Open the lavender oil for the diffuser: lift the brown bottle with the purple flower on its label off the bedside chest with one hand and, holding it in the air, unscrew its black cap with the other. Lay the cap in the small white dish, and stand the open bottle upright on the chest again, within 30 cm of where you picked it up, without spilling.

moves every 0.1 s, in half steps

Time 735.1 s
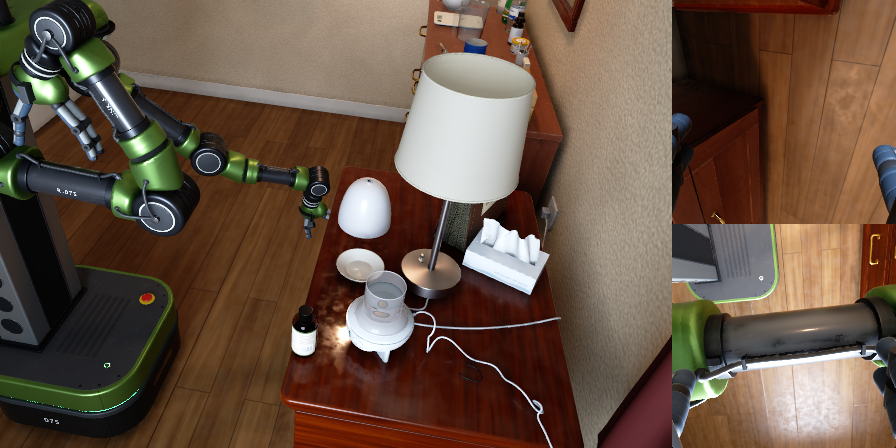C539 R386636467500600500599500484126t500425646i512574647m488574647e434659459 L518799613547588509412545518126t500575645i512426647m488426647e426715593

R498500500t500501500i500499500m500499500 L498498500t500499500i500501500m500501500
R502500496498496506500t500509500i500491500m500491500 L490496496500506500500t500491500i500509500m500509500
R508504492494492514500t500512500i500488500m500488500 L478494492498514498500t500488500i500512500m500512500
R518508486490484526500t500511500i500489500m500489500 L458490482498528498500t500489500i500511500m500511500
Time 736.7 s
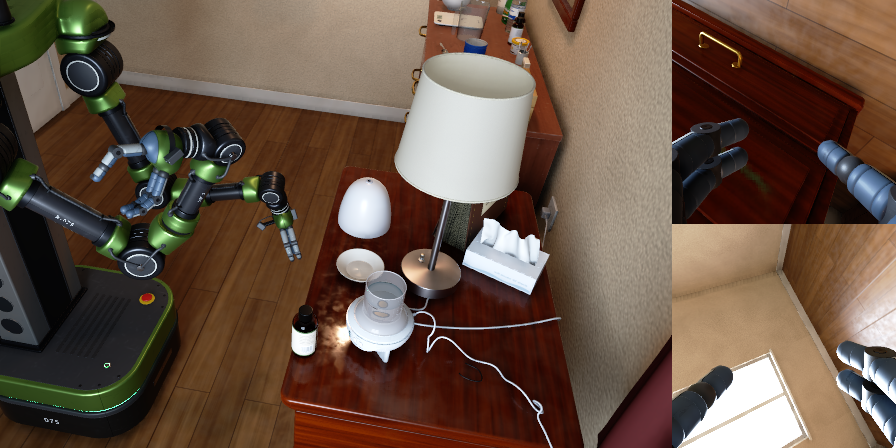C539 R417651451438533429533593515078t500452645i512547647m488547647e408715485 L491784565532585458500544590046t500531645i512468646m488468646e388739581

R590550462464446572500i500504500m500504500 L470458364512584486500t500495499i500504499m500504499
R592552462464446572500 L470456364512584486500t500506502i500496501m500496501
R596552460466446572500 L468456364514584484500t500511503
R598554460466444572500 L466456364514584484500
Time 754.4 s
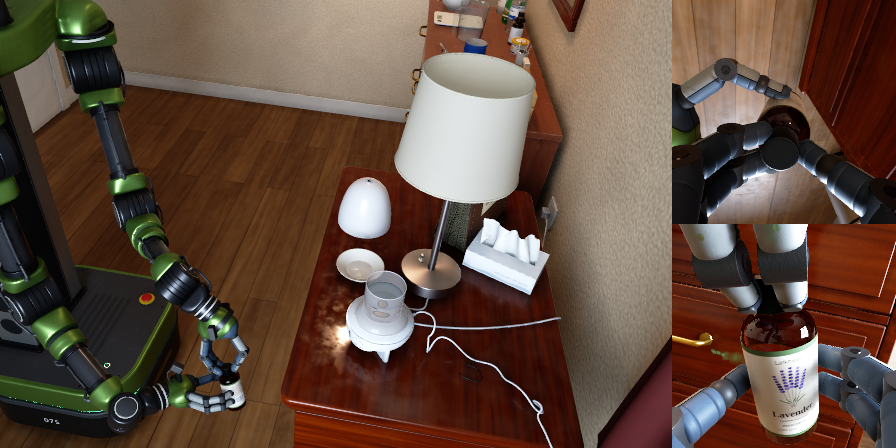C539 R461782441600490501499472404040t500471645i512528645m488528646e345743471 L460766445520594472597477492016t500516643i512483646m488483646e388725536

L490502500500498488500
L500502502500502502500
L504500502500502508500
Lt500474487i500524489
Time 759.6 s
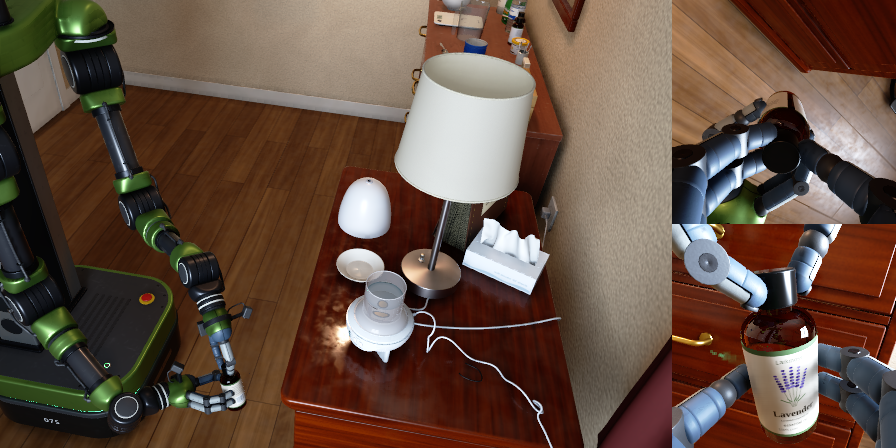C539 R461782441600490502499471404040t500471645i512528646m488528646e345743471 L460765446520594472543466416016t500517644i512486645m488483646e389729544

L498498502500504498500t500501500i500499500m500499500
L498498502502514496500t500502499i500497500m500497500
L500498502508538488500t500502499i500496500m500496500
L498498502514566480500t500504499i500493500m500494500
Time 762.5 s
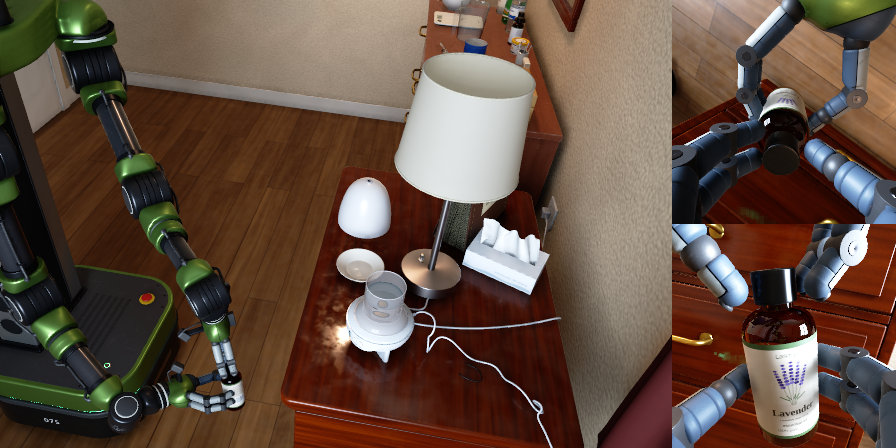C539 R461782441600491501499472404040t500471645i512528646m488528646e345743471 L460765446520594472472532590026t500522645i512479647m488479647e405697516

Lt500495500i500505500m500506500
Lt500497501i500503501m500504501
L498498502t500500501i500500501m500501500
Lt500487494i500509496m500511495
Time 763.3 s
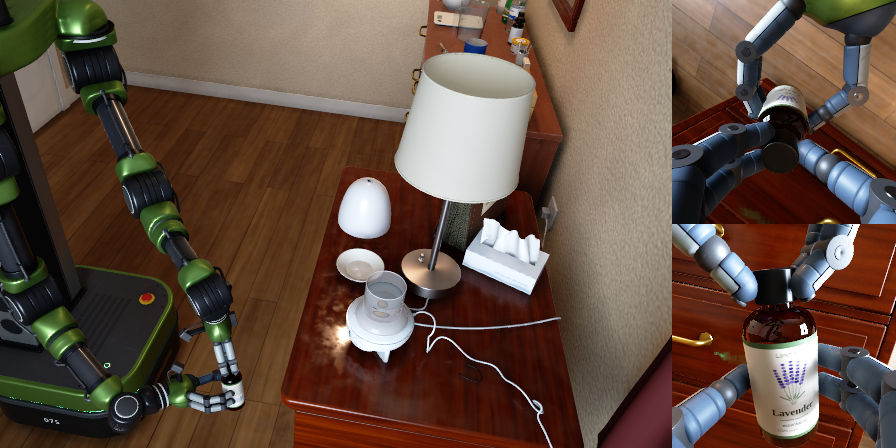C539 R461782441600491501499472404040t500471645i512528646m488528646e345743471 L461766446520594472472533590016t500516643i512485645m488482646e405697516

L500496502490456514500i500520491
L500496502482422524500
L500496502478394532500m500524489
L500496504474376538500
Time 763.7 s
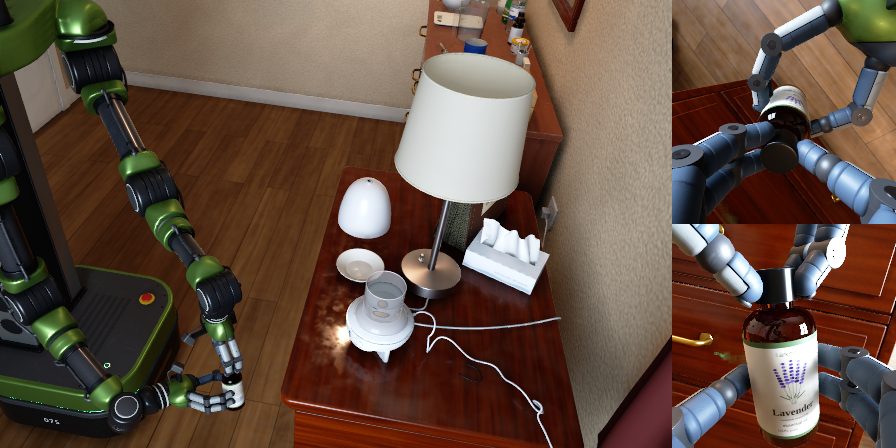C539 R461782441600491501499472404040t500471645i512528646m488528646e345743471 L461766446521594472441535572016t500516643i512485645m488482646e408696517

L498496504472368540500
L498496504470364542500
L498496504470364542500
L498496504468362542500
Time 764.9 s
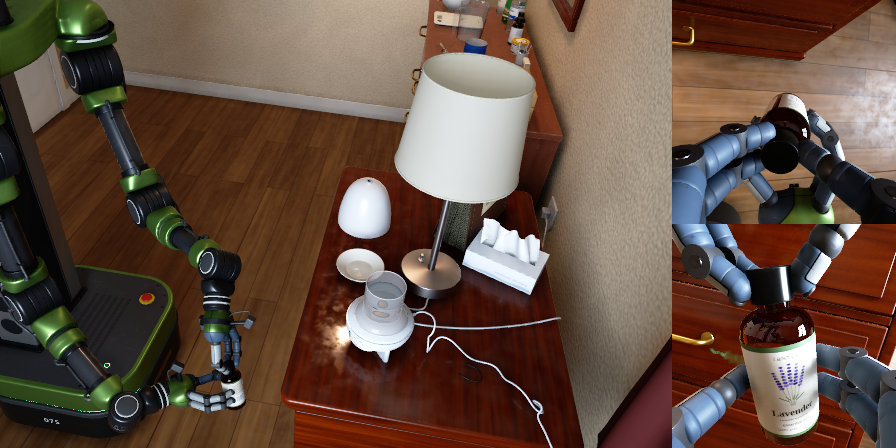C539 R461782441600491502499471404040t500471645i512527646m488528646e345743471 L461765446519595474490475404016t500517643i512485645m488482646e395726542

L498492502472386530500
L496486504480418520500
L494482506
L496482506
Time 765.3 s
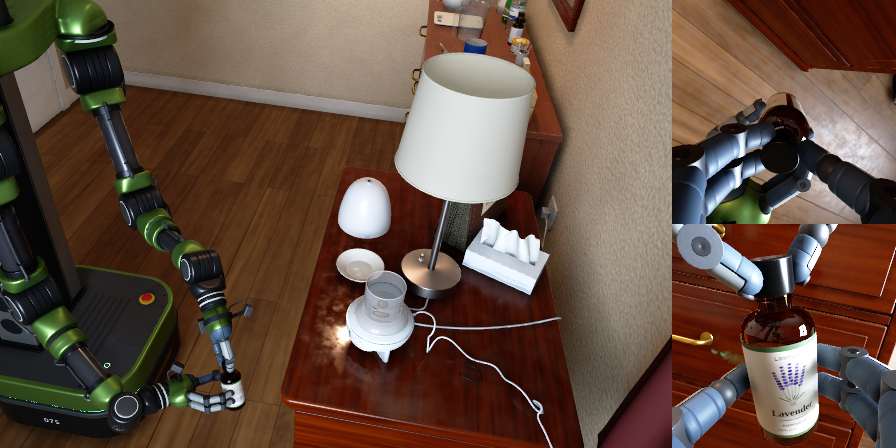C539 R461782441600491501499471404040t500471645i512528646m488528646e345743471 L460764446519594472541466415016t500516643i512485645m488482646e389729544

hold
hold
hold
hold
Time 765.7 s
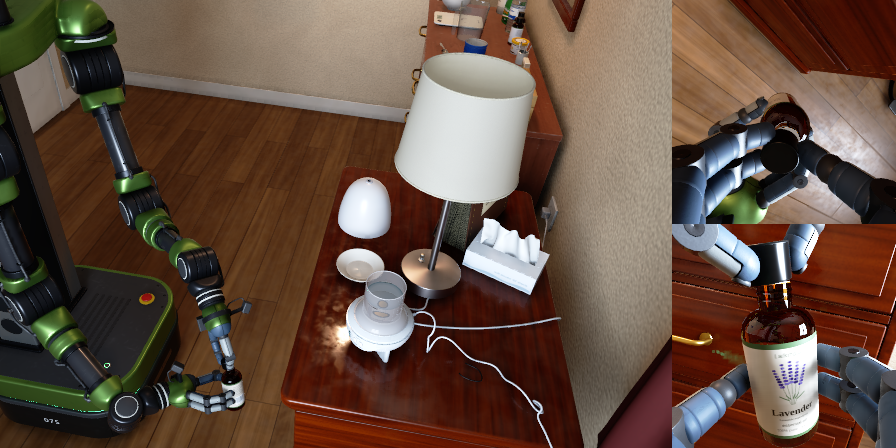C539 R461782441600491501499472404040t500471645i512528646m488528646e345743471 L460763447520594472543466417016t500516643i512485645m488482646e389730544

L498490504
R500496500 L496480506
R508492494 L500464510502502498500
R518482488 L508450514504504496500
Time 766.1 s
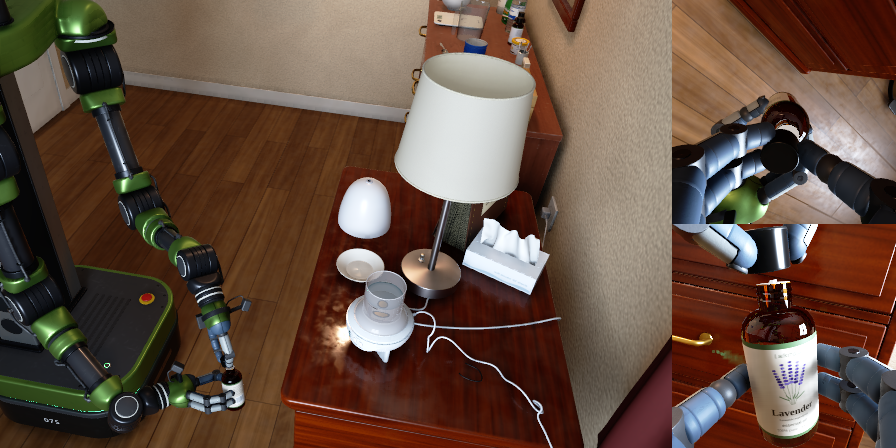C539 R462781441600491501499472404040t500471645i512528646m488528646e345743471 L460760447520594472543466416016t500516643i512485645m488482646e389730545

R532464480500502500500 L522436520508508494500
R542442474502504500500 L536426524512510496500
R546416472504506500500 L550416528516510498500
R546392472506508500500 L562406532518510502500
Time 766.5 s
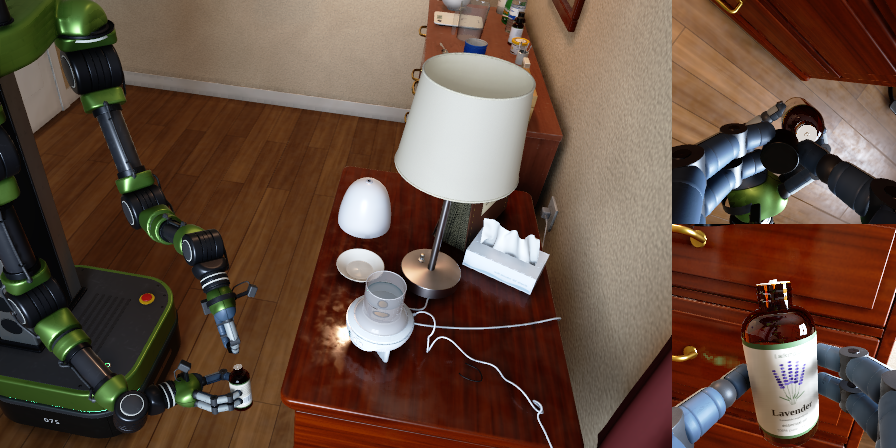C539 R467774437600491500497473404040t500471645i512528646m488528646e348743469 L464750451521595477538470413016t500516643i512485645m488482646e393727543

R540376476508510500500 L568402534518512504500
R534368478508512500500 L570400536518514504500
R528364482510512500500 L570400538518514504500
R524362484510514500500 L568398540518514502500
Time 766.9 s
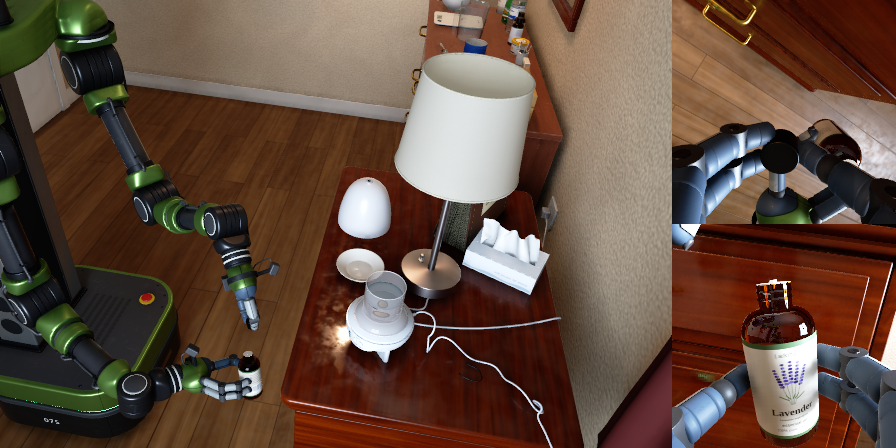C539 R474755433599492493492477403040t500471645i512528646m488528646e348743469 L475735456518597485533480408016t500516643i512485645m488482646e404718537

R520362486510514500500 L566398540516514502500
R518360486510514500500 L562398540516514500500
R518360486512516500500 L562398540516514496500
R518360488512516500500 L564398540516516492500
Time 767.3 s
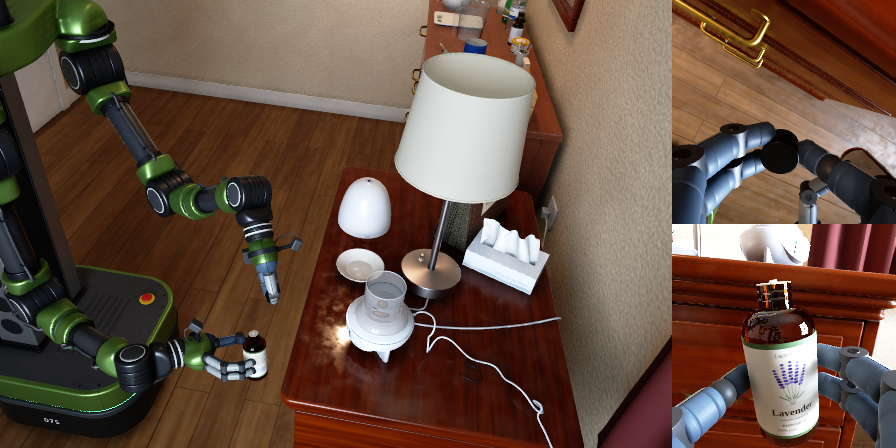C539 R477733430599494485484483403040t500471645i512528646m488528646e348743469 L486719462517598493526488404016t500516643i512485645m488482646e415707534

R520360486512518500500 L570404540514518488500
R524362486514518500500 L578410538514518486500
R532364484514518500500 L588424538512518484500
R540368482516520500500 L596434538510518482500
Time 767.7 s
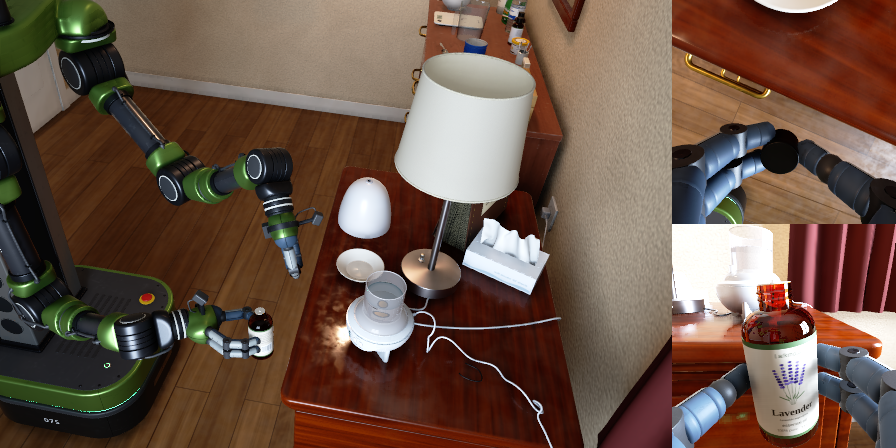C539 R481712427597496475475490404040t500471645i512528646m488528646e354742466 L498705468523597499516495401016t500516643i512485645m488482646e424695532

R556378478516520500500 L604450538508518482500
R572394476516522502500 L606462538506516482500
R586424474514518502500 L604476536504514484500
R590458478510514500500 L594488534502512488500
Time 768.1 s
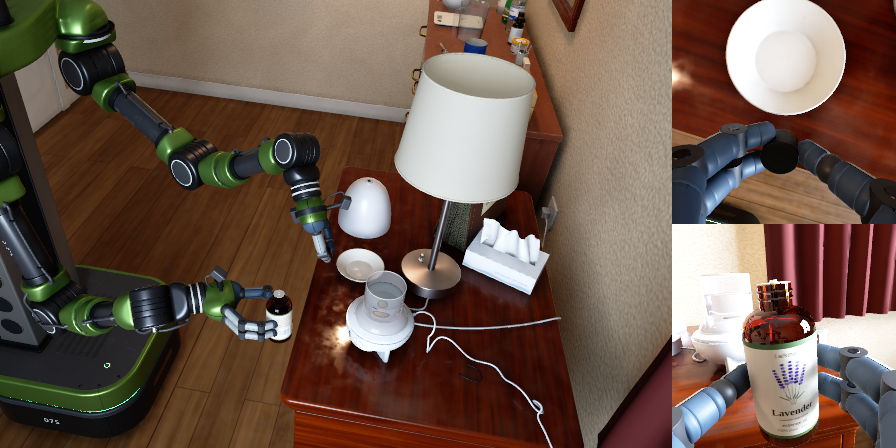C539 R492695423593500464464498407040t500471645i512528646m488528646e367739460 L515698474532595500506498400016t500516643i512485645m488482646e432684534

R580488482508510500500 L580498526500508492500
R564510488 L564504518500506494500
R544520494502504500500 L546508508
R526522498 L530508504
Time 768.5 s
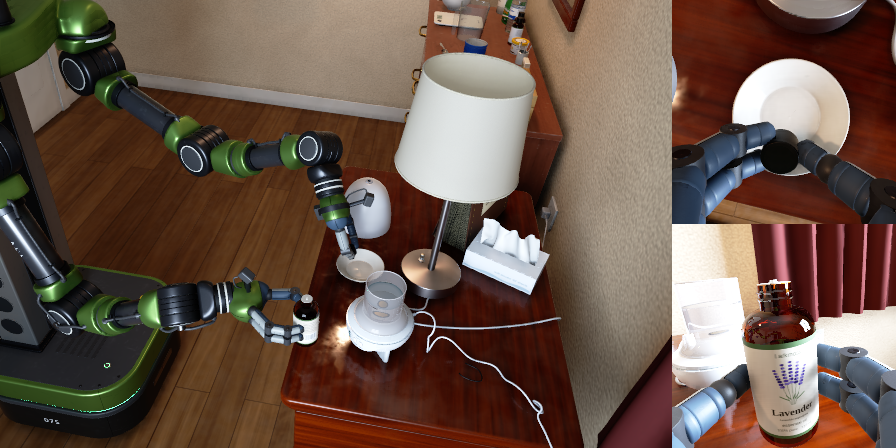C539 R503695420592501460460501408040t500471645i512528646m488528646e376735458 L527699477535594499502499400016t500516643i512485645m488482646e437676537

R512516500 L516506502
hold
hold
hold
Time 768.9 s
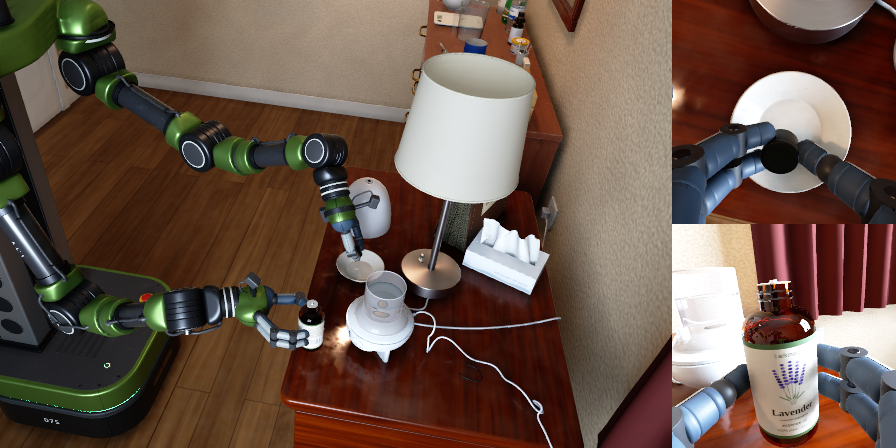C539 R505697420592501460460501408040t500471645i512528646m488528646e376735458 L529700477536593499502498400016t500516643i512485645m488482646e438674537

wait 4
L496498502t500476488
hold
hold
hold
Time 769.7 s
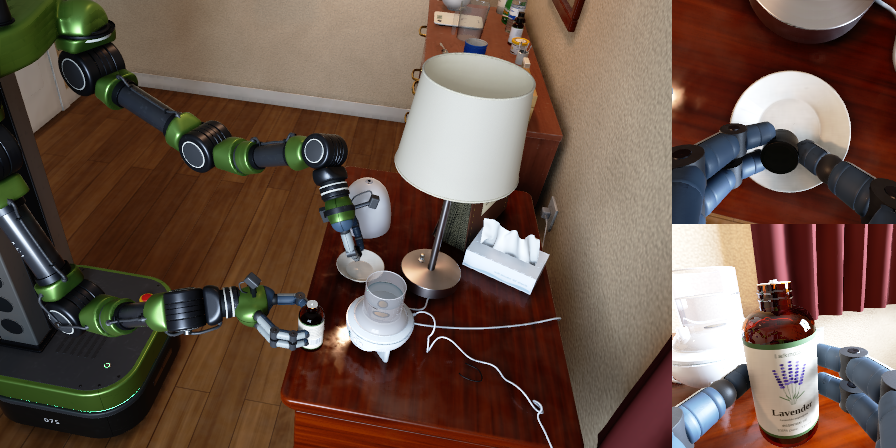C539 R505697420592501460460501408040t500471645i512528646m488528646e376735458 L529700477536593499501498400016t500516643i512485645m488482646e437674537

L502512498
L508526494
L510536490
L510534492
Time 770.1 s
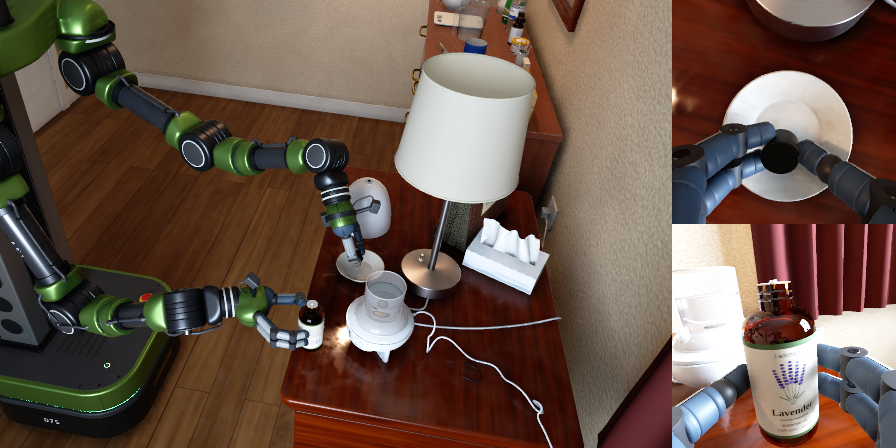C539 R505697420592501460460501408040t500471645i512528646m488528646e376735458 L530703476536593499501499400016t500516643i512485645m488482646e438673537

L508526494
L506518496
hold
hold
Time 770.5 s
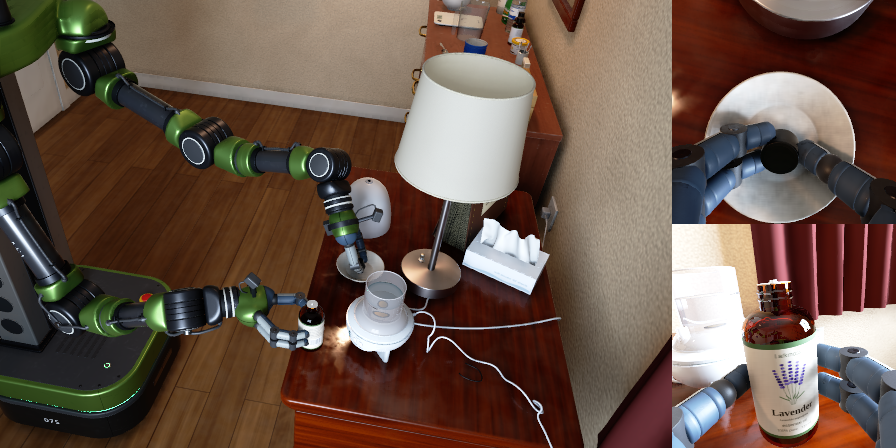C539 R505697420592501460460501408040t500471645i512528646m488528646e376735458 L532707475536593499501499400016t500516643i512485645m488482646e438671536

hold
hold
L498500504t500482492i500515493m500518492
Lt500494498i500505498m500507498
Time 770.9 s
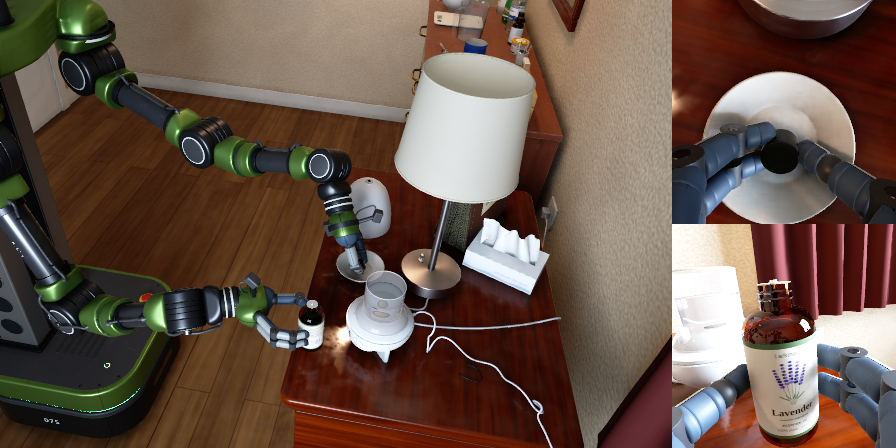C539 R505697420592501460460501408040t500471645i512528646m488528646e376735458 L532707475536593499501498400016t500517643i512485645m488482646e438671536

L500500504t500501500i500499500m500499500
Lt500502500i500498500m500498500
L500496504t500502500i500497500m500497500
L496490504t500503500i500496500m500496500
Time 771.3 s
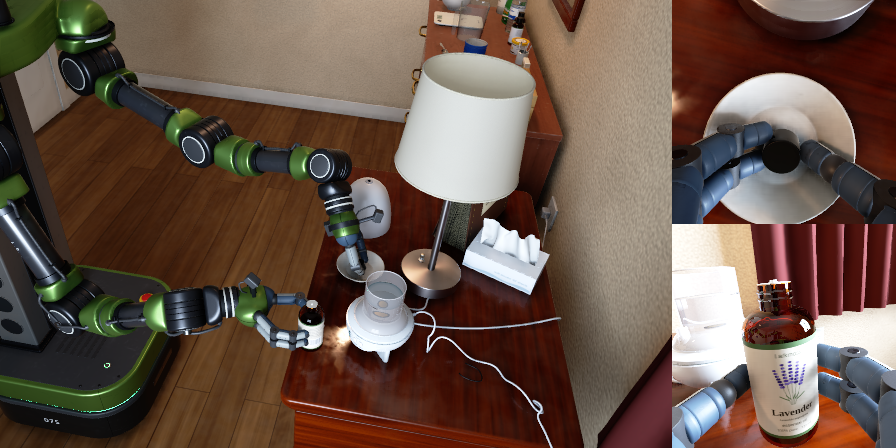C539 R505697420592501460460501408040t500471645i512528646m488528646e376735458 L532707475536593499502498400021t500520644i512483645m488480645e438670536

R498502502 L486474510t500506501i500492501m500494501
R498508500 L474456516t500507501m500494501
R498514500500500502500t500532488i500475491m500475492 L454438528t500504502i500494501m500496501
R498518500 L438432538t500502501
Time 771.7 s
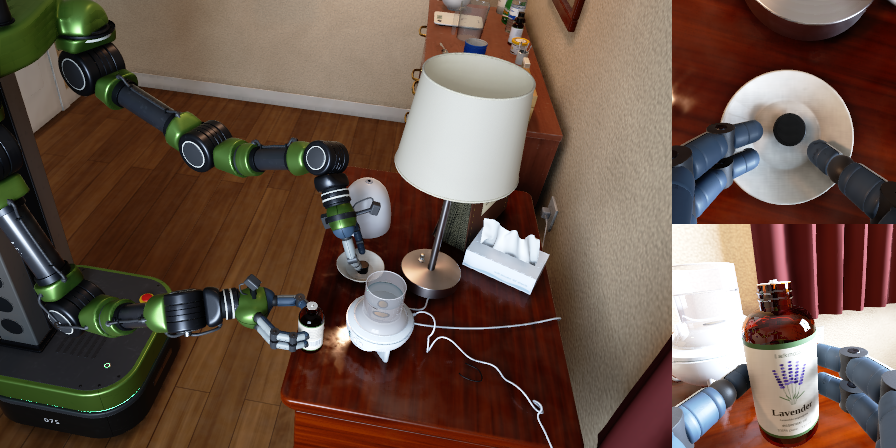C539 R505699420592501460460501408040t500471645i512528646m488528646e376735458 L529702477536593499501498400034t500526645i512476646m488474646e437675537

R498518502 L422432548
R498516502 L414440554
R498510502 L416452554
R498506502 L424464550t500501500
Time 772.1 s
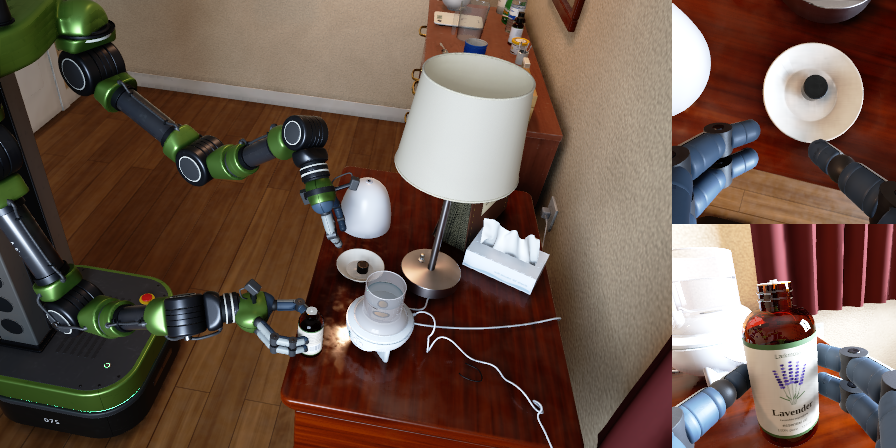C539 R505702420592502460460501408040t500471645i512528646m488528646e375736459 L517692484537593499501498400035t500526645i512474646m488474647e433687539

L438474540
L454482530
L472490518
hold
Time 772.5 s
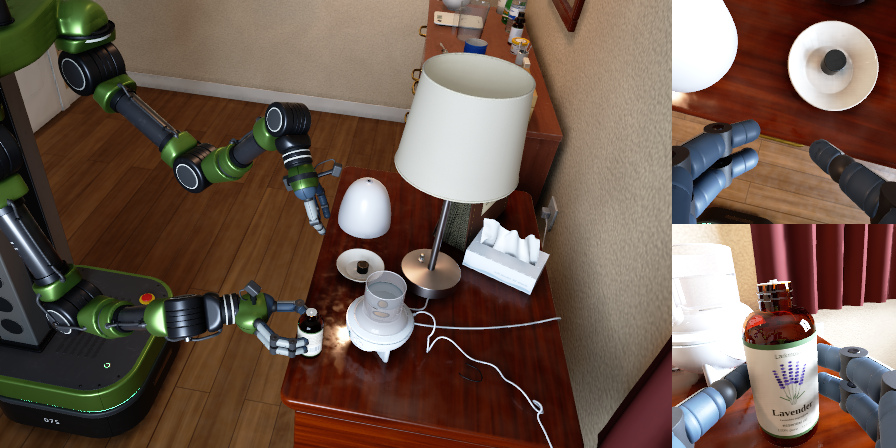C539 R505702420592502460460500408040t500471645i512528646m488528646e375736459 L509689489536593499501498400036t500527645i512474646m488474647e431693541

hold
hold
hold
R500498502t500517495i500487496m500487497
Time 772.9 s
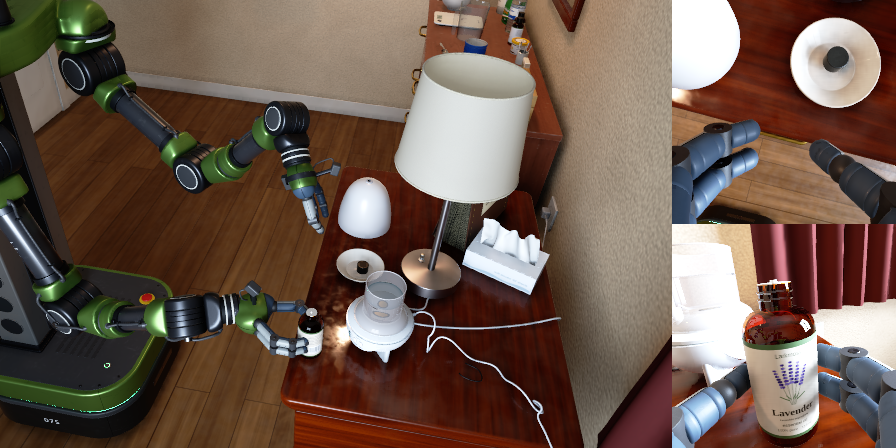C539 R505702420592502460460500408040t500471645i512528646m488528646e375736459 L508689490536593499501498400036t500527645i512474646m488474647e431693541

R500500502t500499500i500499500m500499500
Rt500498500i500501500m500501500
Rt500497500i500502500m500502500
R498498502t500497500i500503500m500504500 L498498502
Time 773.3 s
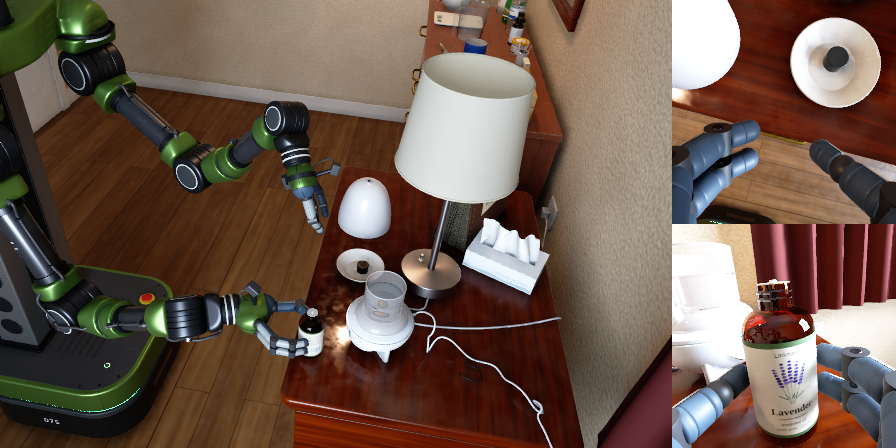C539 R505703420592502460460500408045t500468645i512530646m488530646e375736459 L508689490536593499502498400036t500527645i512474646m488474647e431693541

R496498502t500493500i500509500m500508500
R490498506t500484500i500516500m500516500
R480496510t500483500i500518500m500518500
R460492520
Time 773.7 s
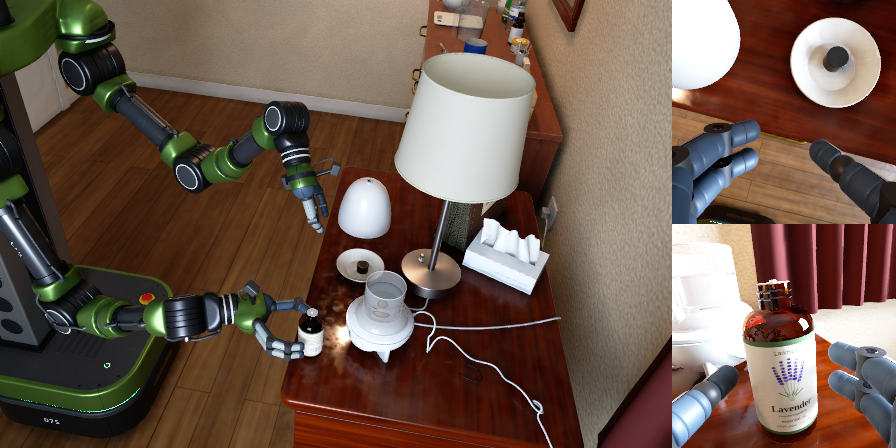C539 R504703420592502460460501408071t500455645i512543647m488543646e374736459 L508689490536593499502498400036t500527645i512474646m488474647e431693541

R438488528t500494500
R416480538m500503500
R402472544
R402466546
